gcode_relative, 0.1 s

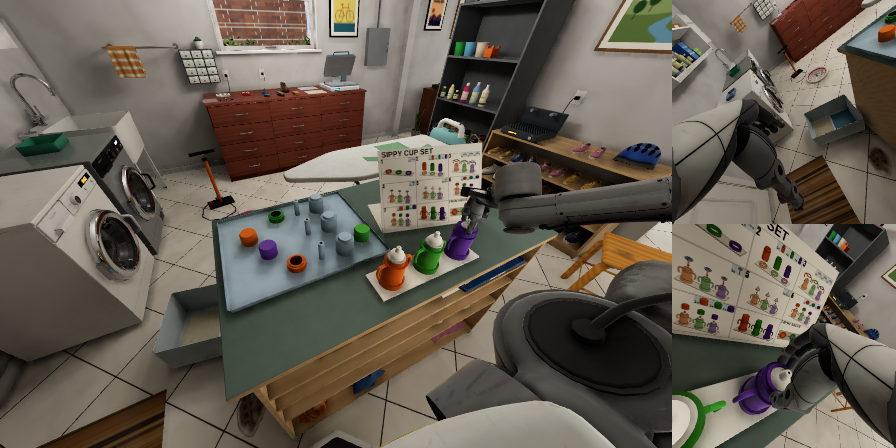R 411 -638 136, 2 -1 -100, 66 -75 2, 45, tips 14 20 134, 26 81 135, 7 83 134, -11 45 65. L 424 526 250, 0 0 -100, -100 0 0, 104, tips 9 10 133, 25 -112 135, 6 -113 135, -11 -113 131. Base. Head -27 40. Camera 126 -36 577, 68 -35 -64, -45 -89 0

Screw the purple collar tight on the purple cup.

T1 G91 G1 X0.8 Y-0.2 Z-0.2 A0.0 B-0.2 C-10.4 S41.9
